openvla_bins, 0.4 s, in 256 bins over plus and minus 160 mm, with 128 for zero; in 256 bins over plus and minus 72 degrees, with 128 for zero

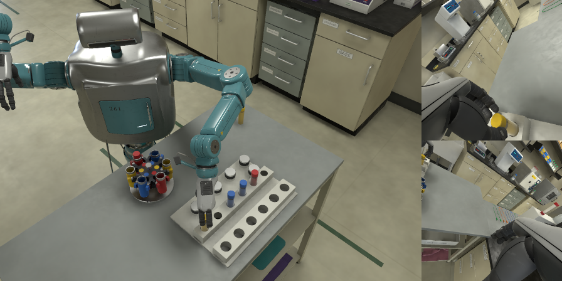R -633 -148 1134, -1 71 70, 11 70 -71, 96, tips 15 -12 123, 21 106 124, 4 106 125. L -20 229 1061, -1 71 70, -11 -70 71, 28, tips 15 -25 125, 21 -68 126, 4 -68 126. Base. Camera 1016, 1 -71 -70

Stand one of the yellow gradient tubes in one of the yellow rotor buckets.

128 128 128 128 128 128 255 128 128 128 128 128 128 128 128 128 128 130 130 128 129 127 14 127 128 128 128 131 128 128 127 128 128 128 128
